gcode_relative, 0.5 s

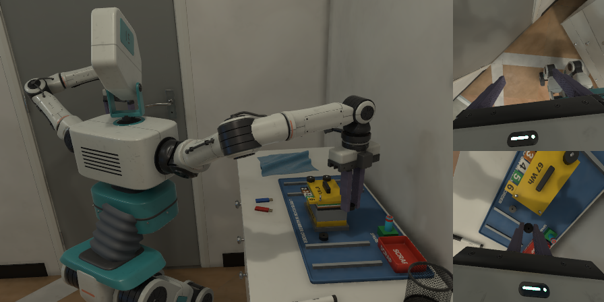R 154 -692 112, 0 0 -100, 84 -54 0, 24. L 334 338 158, 0 0 -100, 0 -100 0, 128. Base. Camera -716 -867 610, 79 50 -37, 52 -85 -6

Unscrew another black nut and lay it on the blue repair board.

T1 G91 G1 X-0.6 Y0.3 Z-73.7 A0.3 B-0.2 C-44.3 S18.0
